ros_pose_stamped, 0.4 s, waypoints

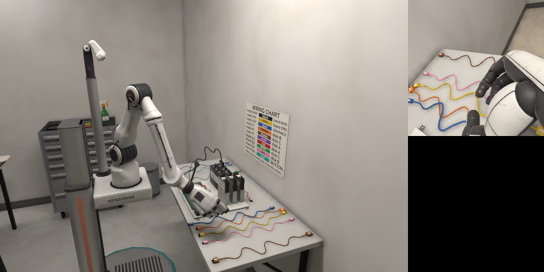R 492 -348 122, 72 29 -64, 23 -96 -18, 14, tips 24 41 154, 25 92 157, 9 61 105, -14 57 94, -31 56 85. Base. Camera 33 -1345 814, 33 90 -29, 94 -34 -1
pose: {position: {x: 0.4921, y: -0.3477, z: 0.1222}, orientation: {x: -0.902, y: -0.067, z: -0.407, w: 0.129}}
gripper: {position: 0.0143}
thumb: {thumb_x: 0.0242, thumb_y: 0.0411, thumb_z: 0.1544}
index: {index_x: 0.0245, index_y: 0.0920, index_z: 0.1565}
middle: {middle_x: 0.0090, middle_y: 0.0614, middle_z: 0.1054}
ring: {ring_x: -0.0140, ring_y: 0.0569, ring_z: 0.0939}
little: {little_x: -0.0306, little_y: 0.0555, little_z: 0.0849}
base: {forward: 0.0000, left: 0.0000, turn_left: 0.000}

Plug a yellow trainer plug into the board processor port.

pose: {position: {x: 0.4685, y: -0.3781, z: 0.1024}, orientation: {x: -0.857, y: -0.304, z: -0.403, w: 0.106}}
gripper: {position: 0.0140}
thumb: {thumb_x: 0.0243, thumb_y: 0.0411, thumb_z: 0.1540}
index: {index_x: 0.0238, index_y: 0.0914, index_z: 0.1566}
middle: {middle_x: 0.0082, middle_y: 0.0615, middle_z: 0.1051}
little: {little_x: -0.0297, little_y: 0.0558, little_z: 0.0843}
